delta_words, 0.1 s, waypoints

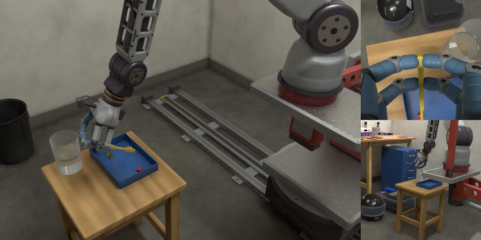R -257 640 788, -48 85 -22, -45 -2 89, 2, tips 18 -9 129, 18 9 130, -18 9 130, -18 -9 130. Camera 1255, 0 57 82, 100 0 0

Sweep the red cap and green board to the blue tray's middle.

R right 43 down 29 near 30 tipnear 4 ccw 14 tipleft 6 close 2t500517486i500472477m500473477r500528476
